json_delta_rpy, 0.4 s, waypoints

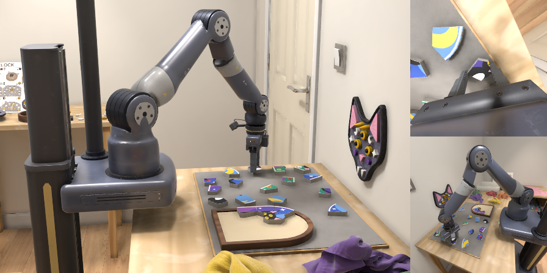R 471 289 36, 0 0 -100, 37 93 0, 53. Base. Camera 89 -1400 611, 12 96 -26, 99 -13 -1

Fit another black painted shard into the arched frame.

{"arm": {"position": {"x": -13.2, "y": -56.7, "z": 41.9}, "rotation": {"roll": -0.2, "pitch": -0.1, "yaw": -11.7}, "grip": 0.44}, "base": {"forward": -0.2, "left": 0.0, "turn_left": 0.0}}
